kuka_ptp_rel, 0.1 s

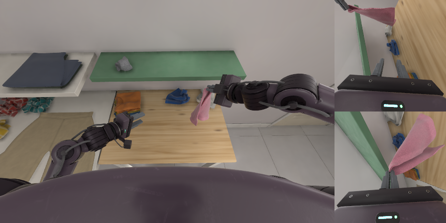R joints 93 83 -100 136 -35 -26 45, 492 -196 396, 71 33 -62, -70 25 -67, 2. L joints -33 24 9 137 -47 -24 122, 398 117 298, 65 -56 -50, -38 33 -86, 35. Torso joints 905. Base. Head 0 58. Camera 122 -10 801, 53 0 -85, 0 -100 -1

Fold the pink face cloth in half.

R: PTP_REL {A1 -0.11, A2 0.66, A3 -0.09, A4 -0.07, A5 0.41, A6 0.51, A7 -0.59}
R: GRIP(0.9)
L: PTP_REL {A1 0.17, A2 -0.18, A3 -0.55, A4 0.15, A5 0.24, A6 -0.65, A7 -0.24}
SET_base({forward 0.0, left 0.8, turn_left 0.02})
